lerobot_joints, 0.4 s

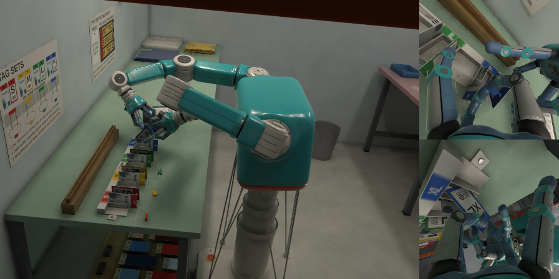R joints 96 30 -88 48 -40 107 40, 481 -108 96, -66 23 -72, -75 -8 66, 12, tips 0 -12 111, 94 0 110, 0 13 111, -92 0 112. L joints 116 13 -100 106 -130 84 125, 471 -61 83, 82 -3 -58, 58 -3 82, 2, tips 0 8 111, 76 0 121, 0 -8 111, -75 0 122. Torso joints 309. Base. Camera 227 1302 788, 0 -89 -46, -100 -5 8
{"right_j1.pos": 96.4, "right_j2.pos": 30.0, "right_j3.pos": -88.0, "right_j4.pos": 48.2, "right_j5.pos": -39.8, "right_j6.pos": 107.2, "right_j7.pos": 40.3, "right_grip.pos": 9, "right_thumb_x.pos": 0.0, "right_thumb_y.pos": -12.5, "right_thumb_z.pos": 111.0, "right_index_x.pos": 94.1, "right_index_y.pos": 0.0, "right_index_z.pos": 110.4, "right_middle_x.pos": 0.0, "right_middle_y.pos": 12.9, "right_middle_z.pos": 111.2, "right_ring_x.pos": -92.5, "right_ring_y.pos": 0.0, "right_ring_z.pos": 111.8, "left_j1.pos": 115.7, "left_j2.pos": 13.2, "left_j3.pos": -99.8, "left_j4.pos": 105.5, "left_j5.pos": -130.0, "left_j6.pos": 84.4, "left_j7.pos": 124.7, "left_grip.pos": 2, "left_thumb_x.pos": 0.0, "left_thumb_y.pos": 7.6, "left_thumb_z.pos": 111.2, "left_index_x.pos": 75.6, "left_index_y.pos": 0.0, "left_index_z.pos": 121.5, "left_middle_x.pos": 0.0, "left_middle_y.pos": -7.7, "left_middle_z.pos": 111.2, "left_ring_x.pos": -75.3, "left_ring_y.pos": 0.0, "left_ring_z.pos": 122.2, "t1.pos": 308.9, "forward.pos": 0.0, "left.pos": 0.0, "turn_left.pos": 0.0}

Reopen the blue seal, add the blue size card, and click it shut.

{"right_j1.pos": 96.4, "right_j2.pos": 30.0, "right_j3.pos": -88.0, "right_j4.pos": 48.2, "right_j5.pos": -39.8, "right_j6.pos": 107.2, "right_j7.pos": 40.3, "right_grip.pos": 9, "right_thumb_x.pos": 0.0, "right_thumb_y.pos": -11.8, "right_thumb_z.pos": 110.7, "right_index_x.pos": 95.9, "right_index_y.pos": 0.0, "right_index_z.pos": 108.5, "right_middle_x.pos": 0.0, "right_middle_y.pos": 13.0, "right_middle_z.pos": 111.1, "right_ring_x.pos": -96.9, "right_ring_y.pos": 0.0, "right_ring_z.pos": 107.9, "left_j1.pos": 115.5, "left_j2.pos": 14.9, "left_j3.pos": -100.1, "left_j4.pos": 107.6, "left_j5.pos": -130.6, "left_j6.pos": 84.5, "left_j7.pos": 125.2, "left_grip.pos": 0, "left_thumb_x.pos": 0.0, "left_thumb_y.pos": -4.3, "left_thumb_z.pos": 100.6, "left_index_x.pos": 76.3, "left_index_y.pos": 0.0, "left_index_z.pos": 122.0, "left_middle_x.pos": 0.0, "left_middle_y.pos": 9.8, "left_middle_z.pos": 95.7, "left_ring_x.pos": -75.2, "left_ring_y.pos": 0.0, "left_ring_z.pos": 122.3, "t1.pos": 308.9, "forward.pos": 0.2, "left.pos": 0.0, "turn_left.pos": 0.0}
